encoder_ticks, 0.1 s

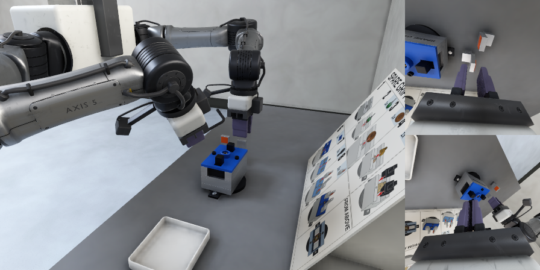R joints 77 61 -70 112 110 -74 1, 476 -231 168, 0 56 -83, -72 57 39, 4. L joints 93 17 -98 95 93 -82 75, 507 7 92, 0 0 -100, 3 100 0, 24. Torso joints 283. Base. Camera 701 -684 390, -38 83 -40, 91 41 -2
2927,2746,1247,3317,3299,1201,2064,4,3109,2244,927,3130,3101,1112,2907,24,283,0,0,2048

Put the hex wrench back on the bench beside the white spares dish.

2951,2739,1222,3273,3277,1160,2257,0,3101,2245,924,3130,3091,1120,2909,24,283,0,0,2048
